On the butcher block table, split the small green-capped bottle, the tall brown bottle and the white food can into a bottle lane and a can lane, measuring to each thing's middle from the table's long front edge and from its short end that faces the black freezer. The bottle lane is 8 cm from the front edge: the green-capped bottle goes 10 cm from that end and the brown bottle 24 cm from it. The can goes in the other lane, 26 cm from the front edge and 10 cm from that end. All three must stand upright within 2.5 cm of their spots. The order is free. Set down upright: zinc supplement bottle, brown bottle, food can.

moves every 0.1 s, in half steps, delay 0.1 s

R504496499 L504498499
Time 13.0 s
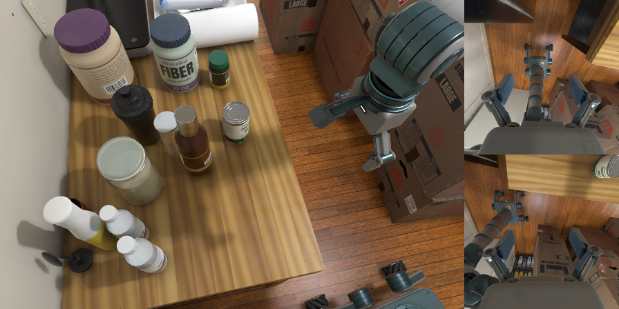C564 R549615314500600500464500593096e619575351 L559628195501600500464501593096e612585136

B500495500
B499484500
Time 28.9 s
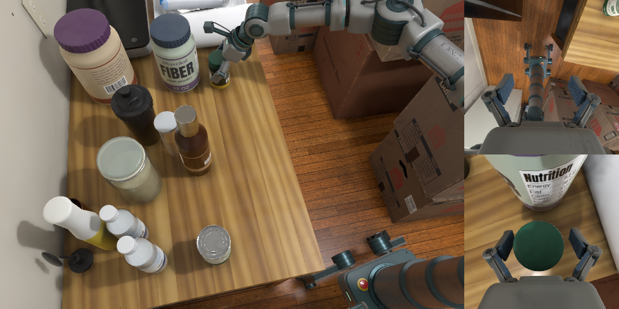C564 R484686416446584505509500600096e591621395 L547628233501600499464501593096e600585174

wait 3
R505494497
hold
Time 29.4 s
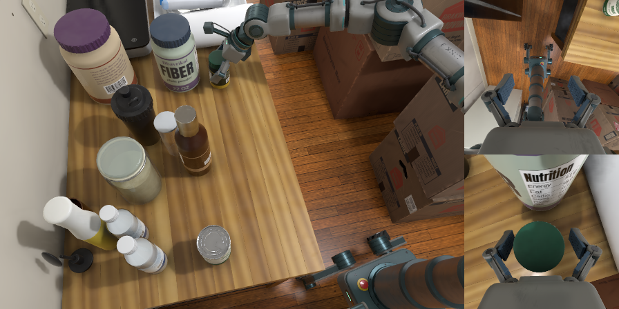C564 R484686416445584505509500600096e591621395 L547628233501600499464501593096e600585174

R504494499
hold
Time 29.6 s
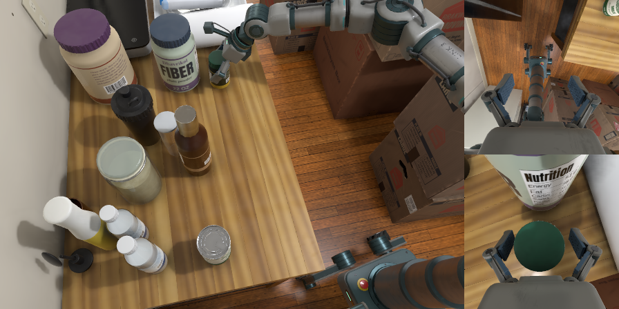C564 R484686416446584505509500600096e591621395 L547628233501600500464501593096e600585174

hold
hold
R503496497500500500460
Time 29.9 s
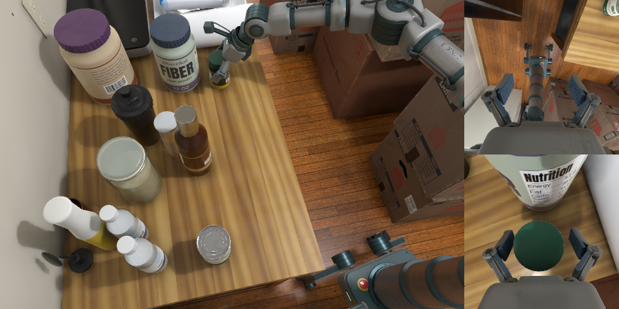C564 R484686416446584505509500600096e591621395 L547628233501600499464501593096e600585174

R503494497500500500460
R504494499500500500460
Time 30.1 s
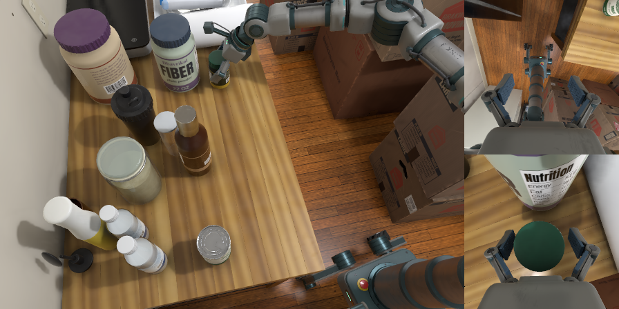C564 R484686416446584505509500600080e591621395 L547628233501600499464501593096e600585174

R504496499500500500460
R504496499500500500460
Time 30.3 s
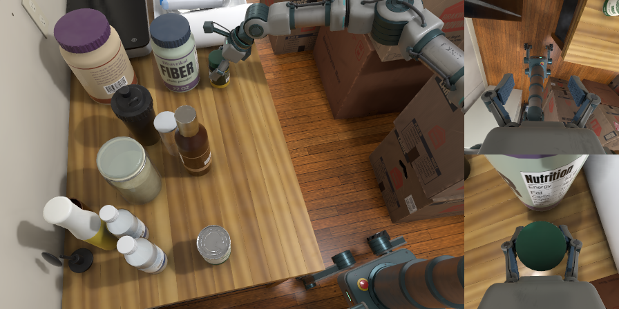C564 R484686416446584505509500600062e591621395 L547628233501600500464501593096e600585174

R503496497500500500490
R505492497500500500490
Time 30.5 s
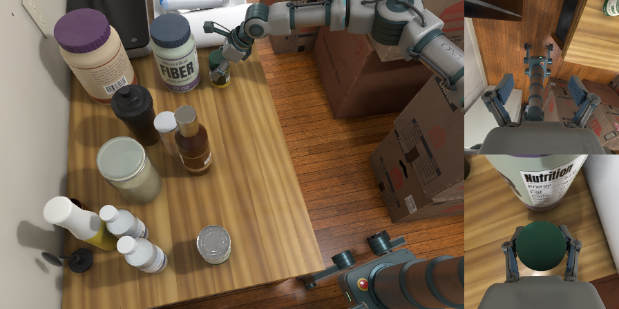C564 R484686416446584505509500600062e591621395 L547628233501600499464501593096e600585174

R507482497500500500490
R508466500
